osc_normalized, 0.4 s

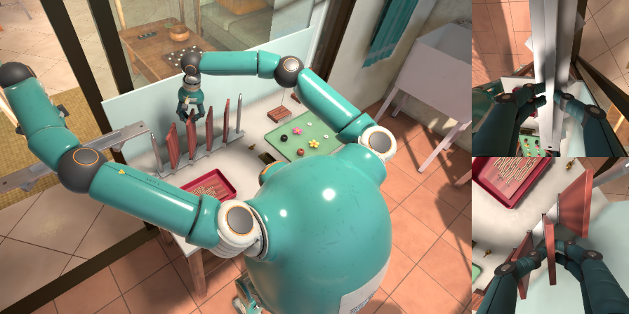R 554 88 1039, 7 8 -99, 65 75 11, 4, tips 0 -11 145, 12 10 146, -12 10 146. L 525 469 1126, -11 -14 -98, 99 3 -12, 6, tips 0 11 145, 12 -12 146, -12 -11 147. Base. Camera -167 390 1746, 52 -38 -77, -54 -84 5

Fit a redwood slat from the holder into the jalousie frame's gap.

[0.002, 0.000, -0.062, 0.000, 0.000, 0.000, 1.00, 0.000, 0.000, 0.000, 0.000, 0.000, 0.000, 0.000, 0.000, 0.000, 0.000, 0.000, 0.000, 0.000, 0.000, 0.000, 1.00, 0.000, 0.000, 0.000, 0.000, 0.000, 0.000, 0.000, 0.000, 0.000, 0.000, 0.000, 0.000]
